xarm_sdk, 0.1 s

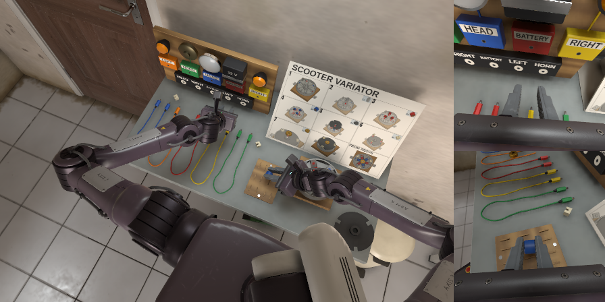R 419 126 73, 3 73 -68, 100 -5 0, 17. L 536 358 117, 74 13 -66, 17 -99 0, 25. Base. Camera 28 48 1093, 35 22 -91, 50 -86 -1
right.set_servo_cartesian([419.3, 126.0, 72.5, -179.9, -46.8, 87.4])
right.set_gripper_position(131)
left.set_servo_cartesian([535.7, 358.3, 116.8, -179.7, -49.0, 9.7])
left.set_gripper_position(193)
base.move(0.0, 0.0, 0.0)

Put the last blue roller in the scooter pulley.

right.set_servo_cartesian([426.4, 98.0, 92.3, -179.6, -46.6, 78.6])
right.set_gripper_position(94)
left.set_servo_cartesian([535.4, 358.1, 116.8, -179.7, -49.0, 9.7])
